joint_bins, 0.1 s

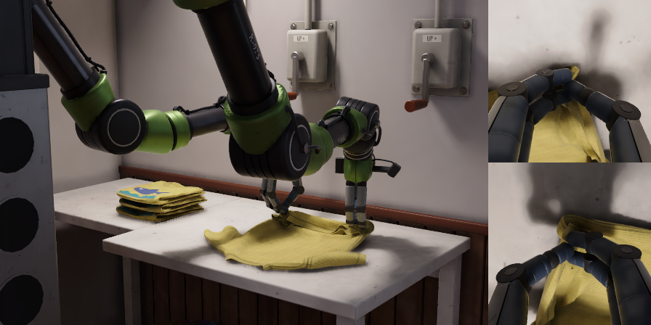R joints -9 27 70 11 -58 162, 688 -103 39, 0 0 -100, -91 -41 0, 0, tips 0 -4 140, 12 5 144, -12 3 143. L joints -11 27 69 10 -58 165, 688 87 39, 0 0 -100, 91 -41 0, 0, tips 0 2 140, 12 -6 144, -12 -1 142. Torso joints 616. Base. Camera -561 -830 431, 76 62 -18, 63 -77 -1

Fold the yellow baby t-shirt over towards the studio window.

128 128 128 128 128 128 1 128 128 128 128 128 128 128 128 128 128 128 128 128 128 128 0 128 128 128 128 128 128 128 128 128 128 128 128 128
